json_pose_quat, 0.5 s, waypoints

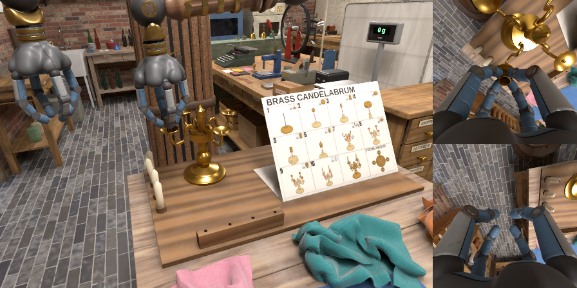R 487 -435 285, 0 0 -100, 81 58 0, 40, tips 0 -30 179, 30 0 179, 0 30 179, -30 0 179. L 537 -154 238, -1 5 -100, -10 99 5, 21, tips 0 20 179, 21 1 179, 0 -21 179, -21 0 178. Base. Camera 1278 -249 515, -86 27 -44, 32 95 -4
{"right": {"position": [0.487, -0.435, 0.285], "rotation": [0.001, -0.456, -0.890, 0.000], "gripper": 0.040, "thumb": [0.000, -0.030, 0.179], "index": [0.030, 0.000, 0.179], "middle": [0.000, 0.030, 0.179], "ring": [-0.030, 0.000, 0.179]}, "left": {"position": [0.537, -0.154, 0.238], "rotation": [0.003, 0.050, -0.998, -0.024], "gripper": 0.021, "thumb": [0.000, 0.020, 0.179], "index": [0.021, 0.001, 0.179], "middle": [0.000, -0.021, 0.179], "ring": [-0.021, 0.000, 0.178]}, "base": [0.000, 0.000, 0.000]}

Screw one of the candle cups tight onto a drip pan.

{"right": {"position": [0.487, -0.435, 0.284]}, "left": {"position": [0.538, -0.154, 0.238], "rotation": [0.012, -0.421, -0.907, -0.018], "gripper": 0.006, "thumb": [0.000, 0.009, 0.174], "index": [0.006, 0.000, 0.171], "middle": [0.001, -0.005, 0.171], "ring": [-0.007, 0.000, 0.170]}}
